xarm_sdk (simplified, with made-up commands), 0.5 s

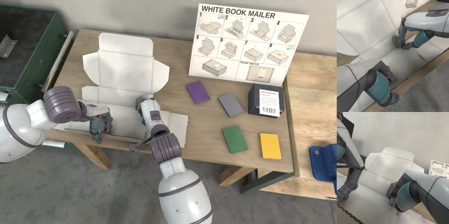R 698 -74 905, 38 38 -85, 88 15 46, 0, tips 21 49 153, 30 64 155, 6 63 154. L 584 59 902, -39 -6 -92, -92 12 38, 36, tips 21 -30 154, 30 -86 155, 6 -86 155. Base. Camera 302 -221 1698, 46 5 -89, 15 -99 2
right.set_servo_cartesian([698.1, -74.0, 904.7, 151.7, -16.2, 107.9])
right.set_gripper_position(0)
right.move_thumb(20.9, 49.3, 152.9)
right.move_index(30.1, 64.1, 154.8)
right.move_middle(6.3, 63.4, 153.7)
left.set_servo_cartesian([583.6, 58.8, 902.3, 157.7, -5.9, -95.1])
left.set_gripper_position(256)
left.move_thumb(21.4, -30.0, 153.8)
left.move_index(29.7, -86.4, 155.1)
left.move_middle(5.9, -86.0, 154.5)
base.move(0.0, 0.0, 0.0)

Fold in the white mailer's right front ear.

right.set_servo_cartesian([647.5, -157.1, 917.5, 161.2, -23.4, 111.0])
right.move_thumb(21.7, 50.6, 152.1)
right.move_index(29.4, 62.3, 153.7)
right.move_middle(6.3, 63.2, 153.4)
left.set_servo_cartesian([585.7, 59.1, 882.7, 156.0, -6.2, -95.1])
left.set_gripper_position(448)
left.move_thumb(21.3, -30.6, 153.1)
left.move_index(31.8, -109.4, 155.9)
left.move_middle(3.9, -117.8, 159.4)
base.move(0.1, 0.0, 0.0)
